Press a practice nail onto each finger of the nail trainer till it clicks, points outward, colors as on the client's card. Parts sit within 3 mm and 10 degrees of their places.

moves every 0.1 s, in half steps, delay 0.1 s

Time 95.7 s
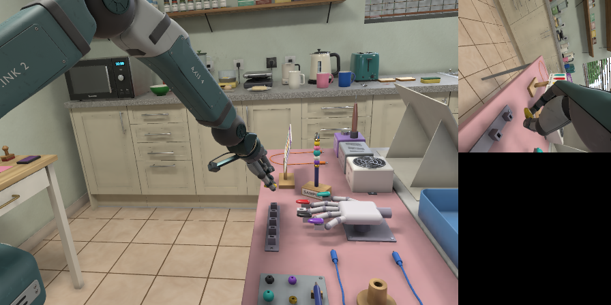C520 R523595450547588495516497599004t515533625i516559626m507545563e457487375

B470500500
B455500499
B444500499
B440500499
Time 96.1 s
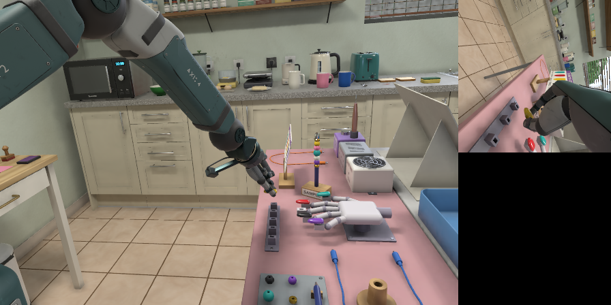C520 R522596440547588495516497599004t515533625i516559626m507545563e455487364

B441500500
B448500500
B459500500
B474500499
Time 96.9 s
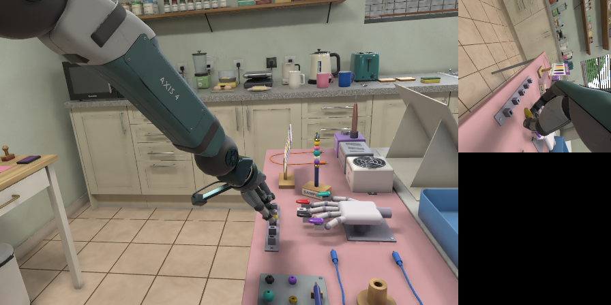C520 R518595409547588495516497599004t515533625i516559626m507545563e451487334

hold
hold
hold
R512500512
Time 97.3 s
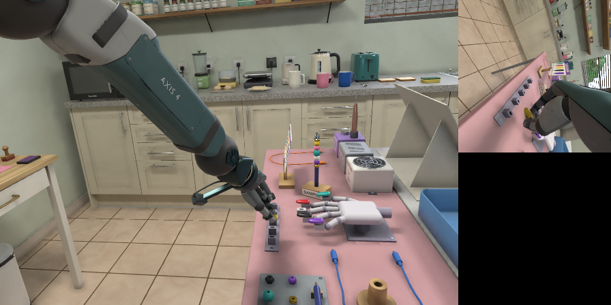C520 R518595409547588495516497599004t515533625i516559626m507545563e452487334

R527500525
R547500546
R558500560498500501500
R559500562
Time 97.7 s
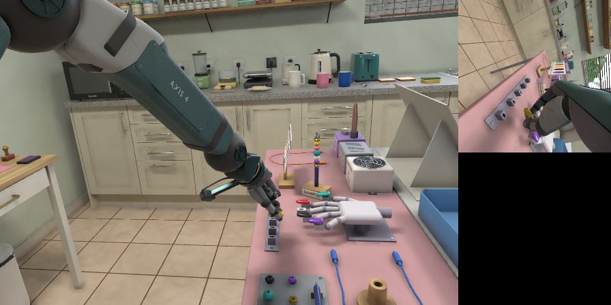C520 R524595414547588495516497599004t515533625i516559626m507545563e454491336

R555500555
R546502544500500500500
R535506535
R521512522
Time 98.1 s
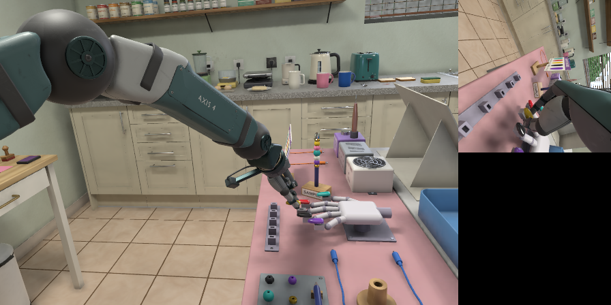C520 R535596425546588494517499599004t515533625i516559626m507545563e458506341

R509514511
R501512502
R500508500
hold
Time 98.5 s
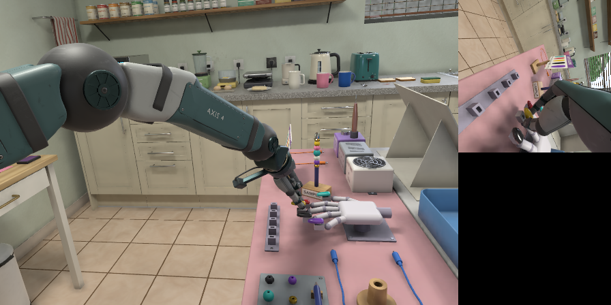C520 R538598428546588494517498599004t515533625i516559626m507545563e459513342

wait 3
R500500500
hold
hold
R499502498
hold
R499502498
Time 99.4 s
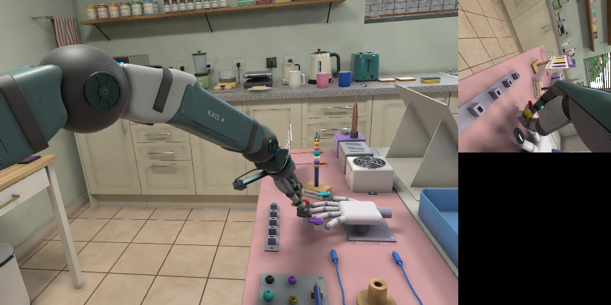C520 R538599428547588494517498599004t515533625i516559626m507545563e459513342

hold
R500502500
R501502502
R501504502
R500504500
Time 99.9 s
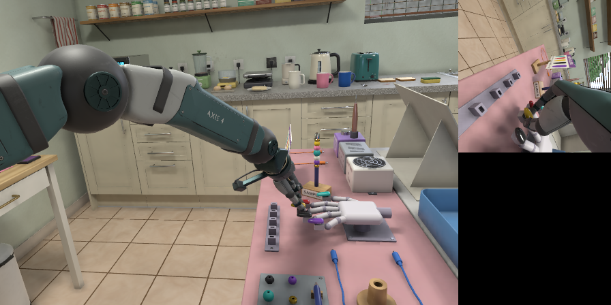C520 R538599428547588494517498599004t515533625i516559626m507545563e460513342

R500504500
R500506500
hold
hold
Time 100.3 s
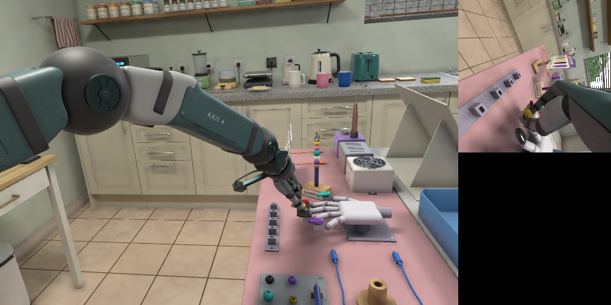C520 R538600428547588494517498599004t515533625i516558626m507545563e460514343

hold
R499506498503498493500t502518494i503481493m500499501
R498506497505494490500t504530488i506471486m500499502
R499506498501500497500t505535483i507466481m500500501
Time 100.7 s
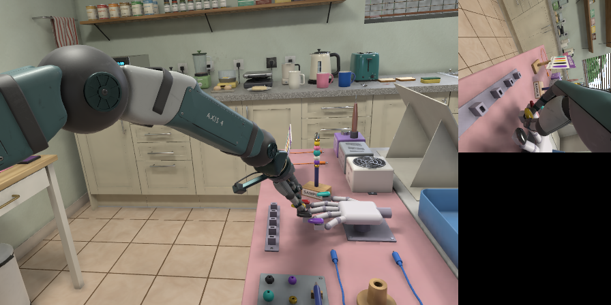C520 R538600428549587496515496599003t515533624i516558626m507545563e459513342

R503506501497506511500t505535483i507466481
R506506501495512519500t505535483m500501499
R506508501495512519500i507465480
R502510499500504507500
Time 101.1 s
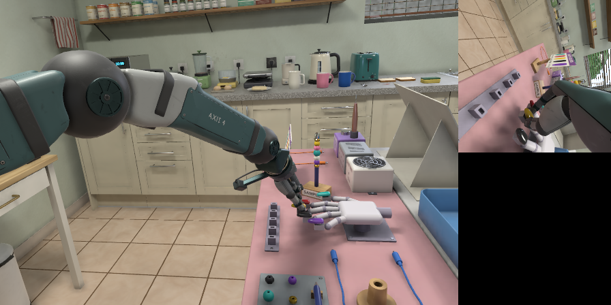C520 R538600428543590492520499598002t514534624i516558626m507545564e460515343

R496510498505496492500
R495512496507492484500
R495512496505492485500
R499512498501498497500t509534484i507465481
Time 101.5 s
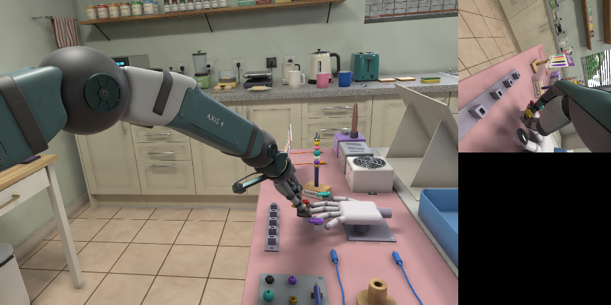C520 R538600428547588496518495598002t513535624i516558626m507545563e460514342

R503510501497506511500
R506510501494510520500
R506512501493510519500
R500512500499504506500
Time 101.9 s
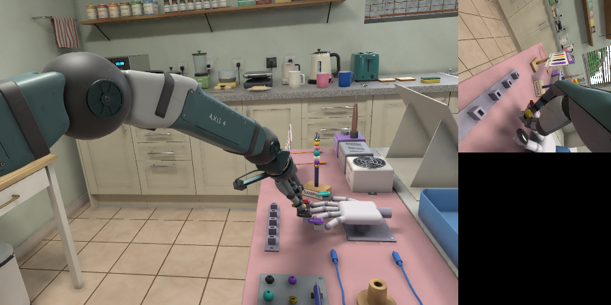C520 R538600428541591493522498598002t514534624i516558626m507545563e460515343

R496514498503496493500
R496512498502494492500
hold
R499512498500500500500
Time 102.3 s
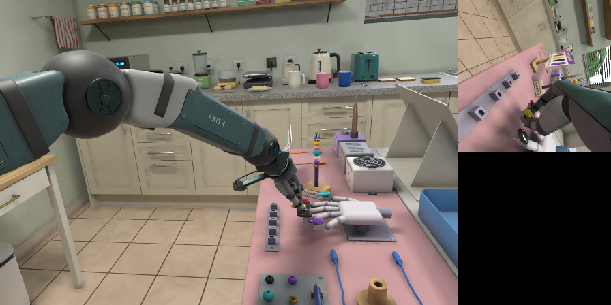C520 R538600428544590494521496598002t514534624i516558626m507545563e460515342

R499512498
hold
Rt509537481i508464479
R499514498500496493500t509538480i509462477
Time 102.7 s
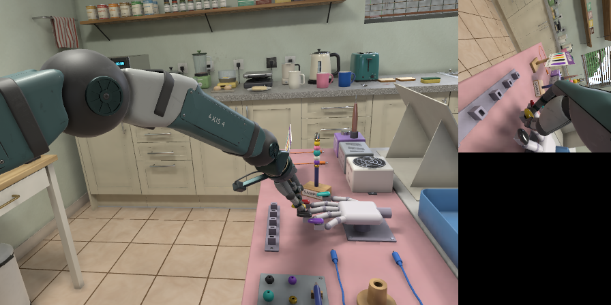C520 R538600428544590495521496598002t514534624i516558626m507545563e460514342

R496514498503494489500
R497514499501498497500t509539479
R503514501497506511500
R506514501494510518500
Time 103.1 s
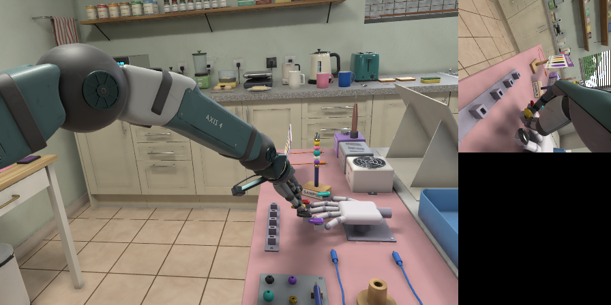C520 R538601428547588496519494598002t514535624i516558626m507545563e460513342

R504514502494510518500
R500516500499504506500
R496516498502496492500
R493518497504490483500
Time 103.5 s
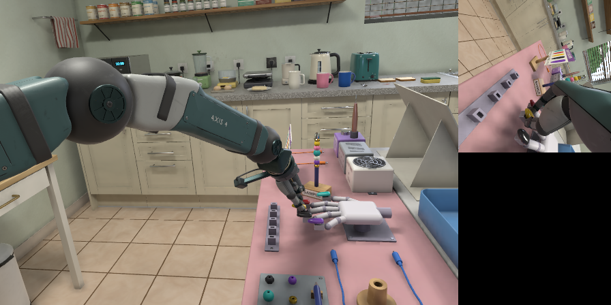C520 R538601428541591493524496597002t514535624i516558626m507545563e460517343

R496518498505492485500
R499518498501498497500
R503518501497506511500
R504518502493510519500
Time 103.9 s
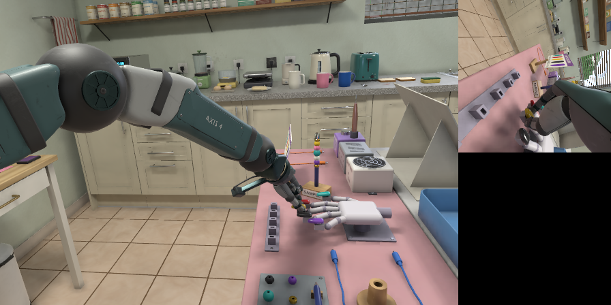C520 R538601428547588497520493598002t514535624i516558626m507545563e460513342

R504518502493510519500
R500520500499504506500
R499520498503496493500t511538479
R496520498502494492500
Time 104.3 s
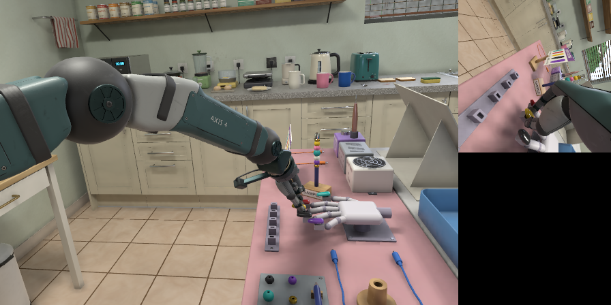C520 R538601428541591494524495597002t513535624i516558626m507545563e460517343

hold
hold
R500516500t510536482i508464480m500500499
R498514501497498499500t509530487i506470485
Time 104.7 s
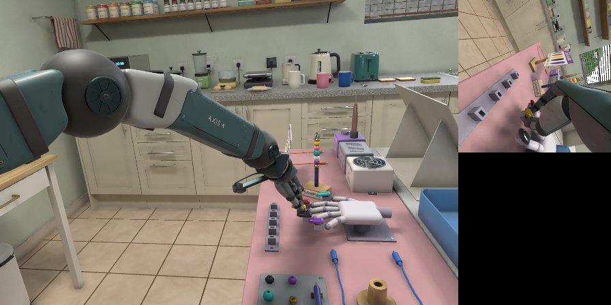C520 R538601428544590496522494597002t515534624i516558626m507545563e460515342

R498510501494496499500t508527489i505473487
R498506501494496499500t507524491i505476489
R498504501t506522492i504478491
R497502499497498499500t506521493i504480492
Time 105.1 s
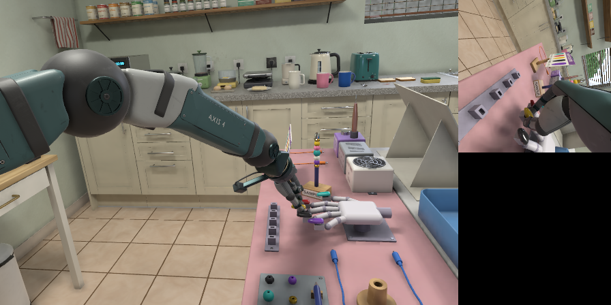C520 R538601428545589494520496598003t516533624i516558626m507545562e460514342

Rt505520493i503481492
Rt505519493
Rt504518494i501481492
Ri503482493
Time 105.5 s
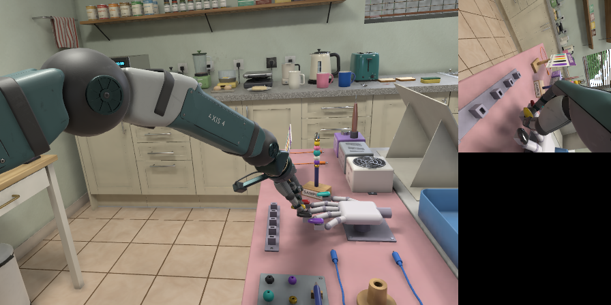C520 R538600428545589494519497598003t517534624i516558626m507545562e460514342

Rt503513496i502487495
Rt501505499i501495499
Rt500499500i500501500
Rt500497500i499503500
Rt501495500i499505500
Rt500494499i499507499m500499505
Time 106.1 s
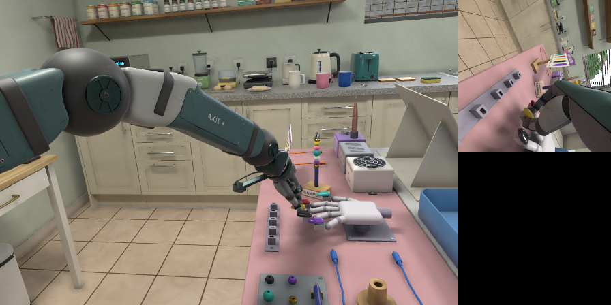C520 R537601428545589494519497598006t516531625i515560626m507545562e460514342

Rt499497499i500505499m500499504
Rm500499507
Rt498499500i500500501m500500503
Rt498499501i500500501m500498505
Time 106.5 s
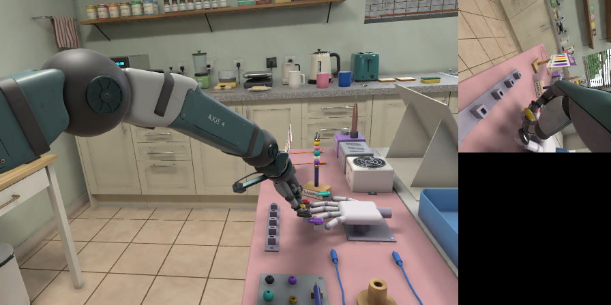C520 R537601428545589494519497598012t517528624i515566625m507544567e460514343

R501496502m499499504
R503486501501508509500t498498501
R502470499503516517500i500500499m500500502
R502452492504522521500t500500499m500501502
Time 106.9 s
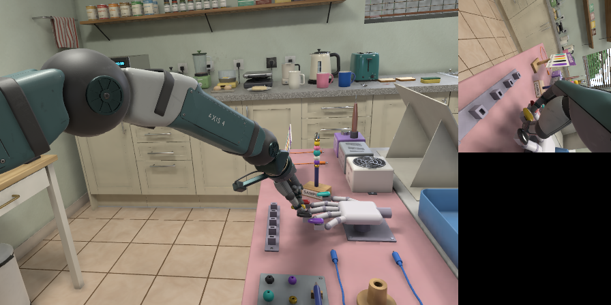C520 R538600428543590493521497598012t515527625i515566626m506543572e460514342

R500440481503524524500t501501500
R499446456502526522500
R494462433501526521500
R493476420501526521500
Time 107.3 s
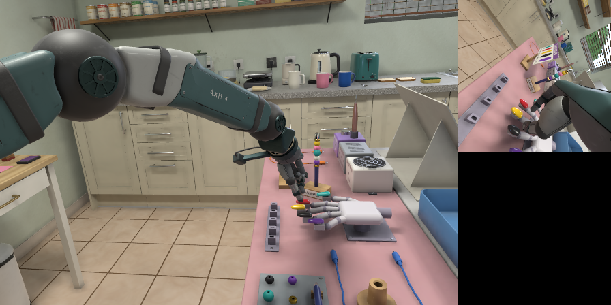C520 R537590424527596490537499593012t515528624i515566625m506543574e460507340

R493482415499528522500
R493484415499528522500
R494482414498528520500
R493484415498528520500
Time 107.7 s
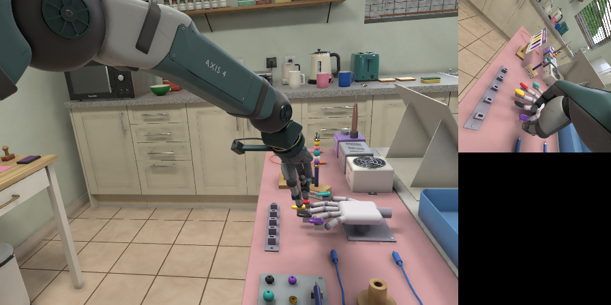C520 R535586407511599487554506584012t515528625i515566625m506543574e459493332

R494484414496528521500
R494484414496530521500
R494484414497530518500
R493484413497530518500
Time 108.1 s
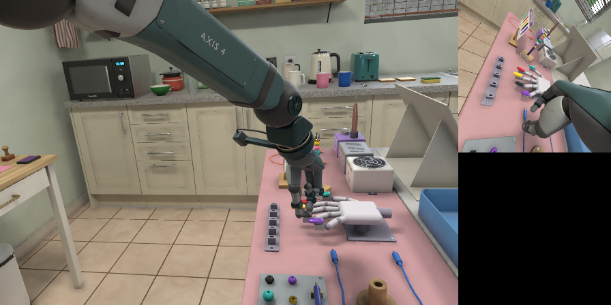C520 R533582390494599485569515571012t515528625i515566625m506543574e459484325

R493484413497530518500
R493486413497530518500
R493486413496530517500
R493484413494530518500
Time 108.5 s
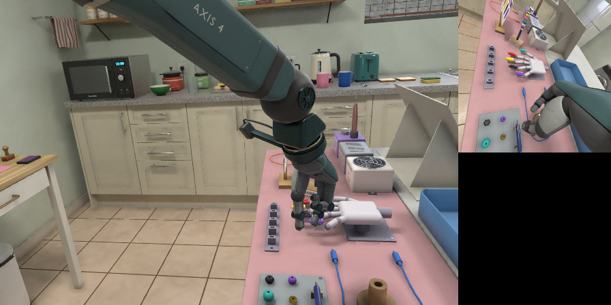C520 R530579372479597486580525554012t515528625i515566625m506543574e458477317

R493484413494530518500
R493486413496530517500
R493486413496530517500
R493484413496530517500
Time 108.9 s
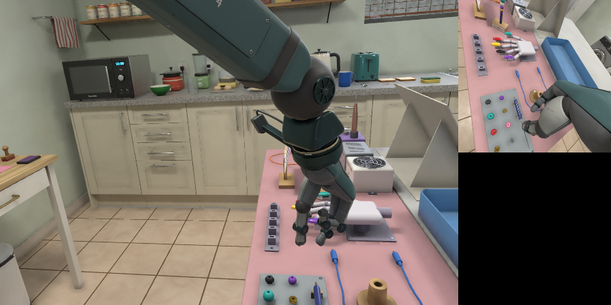C520 R528576355465593490586536536012t515528625i515566625m506543574e456471309

R493486415494528518500
R493486420496528517500
R494488426496530517500
R497490438496530517500
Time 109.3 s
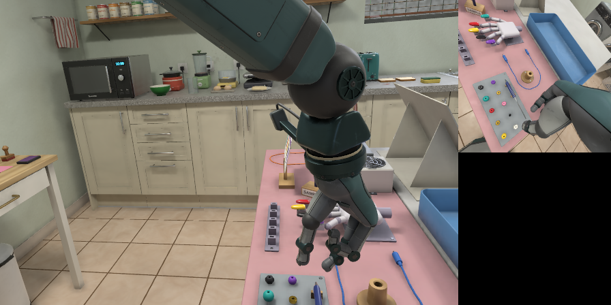C520 R526573338453588496587547516012t515528625i515566625m506543574e456468302

R497494450496528517500
R499496463496528517500
R498496473495528515500
R499498487497518511500
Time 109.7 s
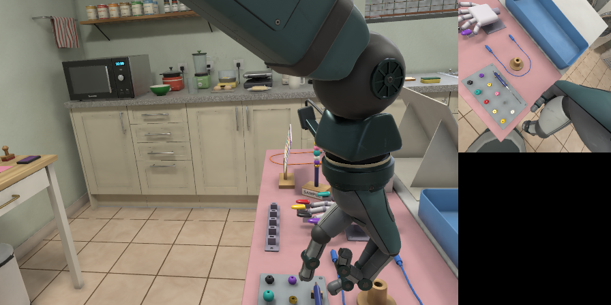C520 R525571328444582505582557496012t515528625i515566625m506543574e457468297

hold
hold
hold
hold
Rt500496501i500506502m500500505
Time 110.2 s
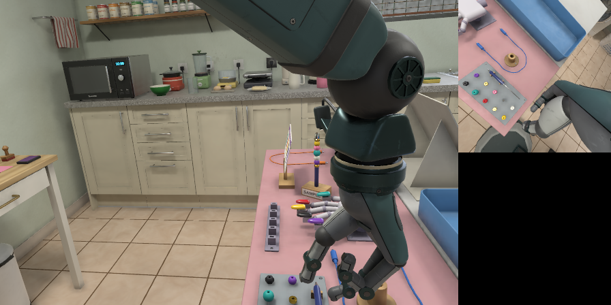C520 R524570326440580508579560489012t515528625i515566625m506543574e458469297

Rt500484502i500519503m499505523
Rt500470501i501527502m498528544
Rt500466497i504530497m496552543
Rt500475496i506522496m499551526
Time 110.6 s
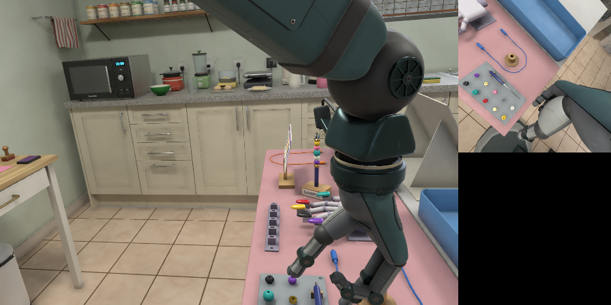C520 R524570326440580508579560489051t515507627i516589628m504557610e458469297

Rm501535508
Rm501518501
hold
Rm500504499
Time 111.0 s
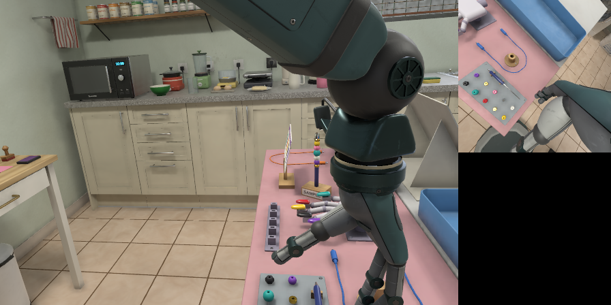C520 R524570326440580508579560489096t515488623i521606624m504604626e458469297

hold
B502500500
B508500500
R500500500 B519500500
B530500500
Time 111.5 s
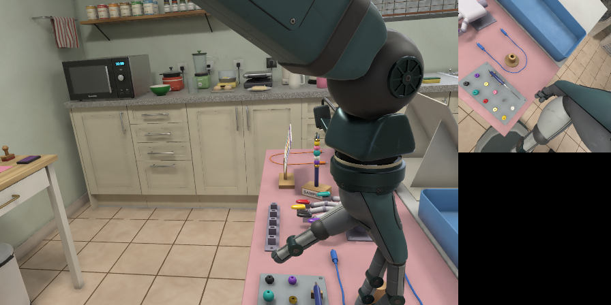C520 R525570327440580508579560489096t515488623i521606624m504606625e458469298

B541500500
B550500500
B559500500
B565500500
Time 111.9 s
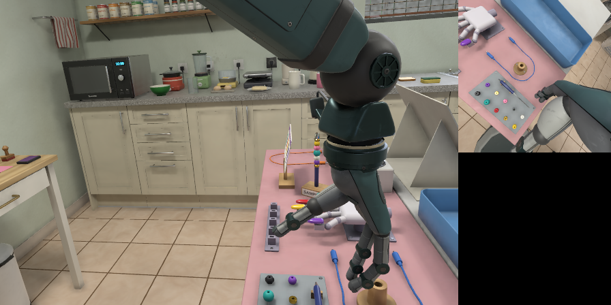C520 R527570342440580508579560489096t515488623i521606624m504606625e460469313

B569500500
B571500500
B571500500
B569500500
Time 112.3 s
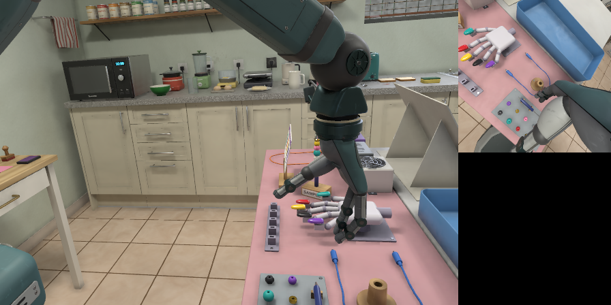C520 R530570370440580508579560489096t515488623i521606624m504606625e464469341

B565500500
B560500500
B552500500
B543500500
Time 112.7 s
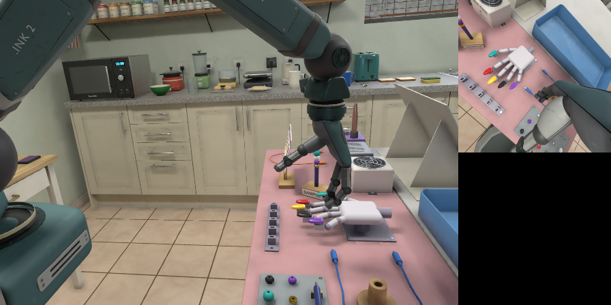C520 R534571397440580508579560489096t515488623i521606624m504606625e468469368

B533500500
B523500500
B511500500
hold
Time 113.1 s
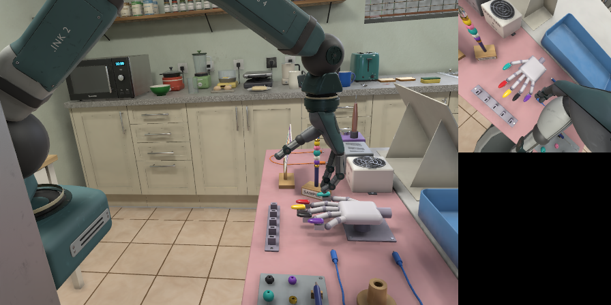C520 R536571411440580508579560489096t515488623i521606624m504606625e470469382

hold
hold
hold
hold
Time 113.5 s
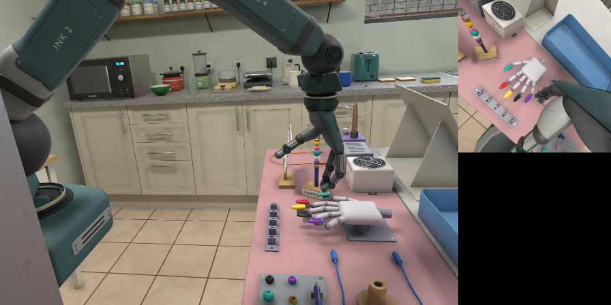C520 R536570412440580508579560489096t515488623i521606624m504606625e470469383

hold
hold
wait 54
R500502500t500502501i500498501m500498500
R498516501t500507501i500492501m500495500
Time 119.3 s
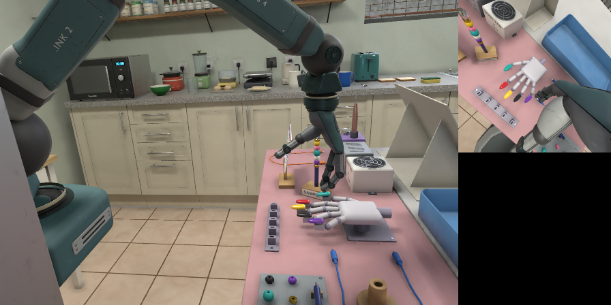C520 R536570412440580508579560489096t515488623i521606624m504606625e470469383

R498534501i500493501m500494500
R498552501500502500500i500496500m500494500
R500562500
R500558500i500504498
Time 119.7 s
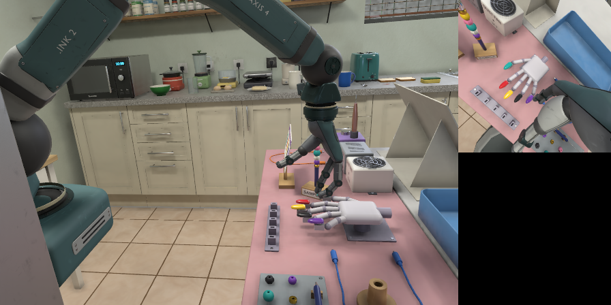C520 R536577412440580508579560489089t515494624i521595627m504600625e472471384

R500550500
R500536500500502500500
R499524498t500499499
R500514500t500502500i500507498m500499500
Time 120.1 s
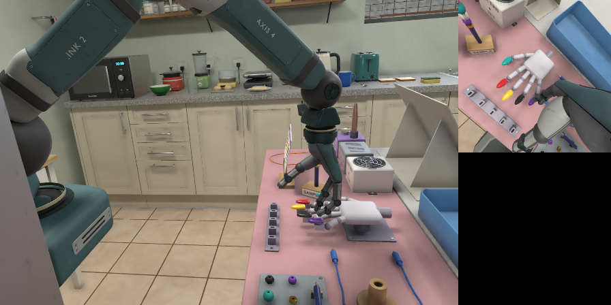C520 R536587412440580509579561488086t515496625i521595627m504598625e476475385

Rt500499500i500503498m500500501
R500502500t500499500i500503498m500500501
Rt500499500i500503498m500501500
Ri500504498
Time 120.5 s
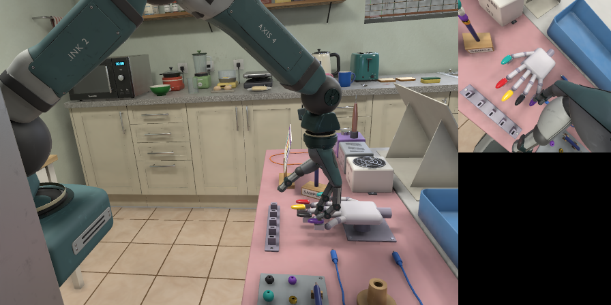C520 R536589412440580509579560488086t515495624i521595627m504598626e477476385

Ri500503498
Ri501503498
Ri501504498
Ri500504498
Ri500504498
Ri500504498
Ri500504498
Ri500504498
Ri500504498
R500502500i500504498
R501504502i501504498
R502506503i501504498
R501508502i500504498
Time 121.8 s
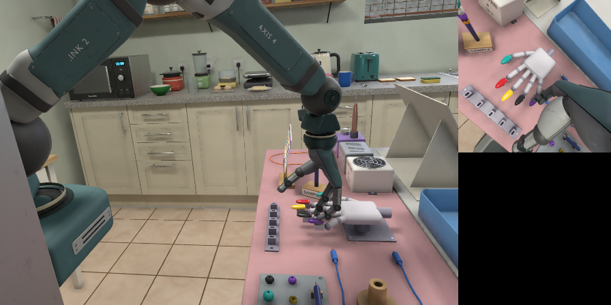C520 R536589412440580509579560488086t515495624i521593628m504599625e477476385

R500508500i500504498
R500508500i500504498
R500508500i500507497
R498510501500500500500i500508496m500501500
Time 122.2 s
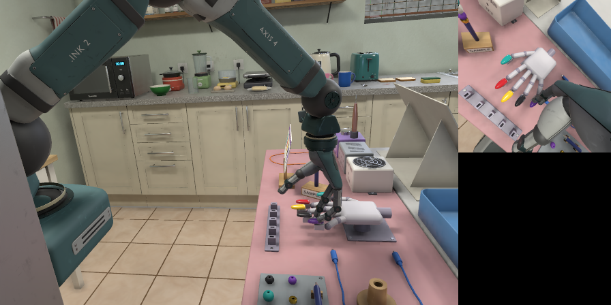C520 R536590412440580509579560488085t515495624i521592628m504598625e478477386

R497512499i501510495
R497514499i501511495
R497514499i501511495m500503500
R496514500i500512497
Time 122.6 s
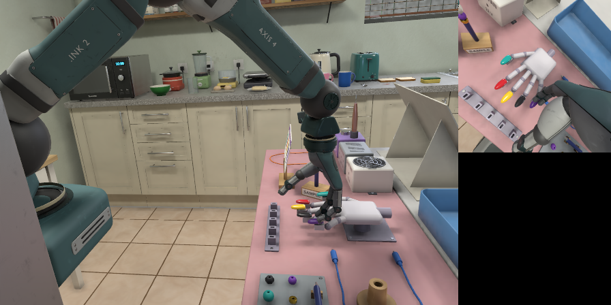C520 R536591412441581509580559488084t515495624i521593625m504596625e478477385

R496516500i500513497m501505500
R497518502i500512498
R497520502i501513499m501506501
Rm501506501
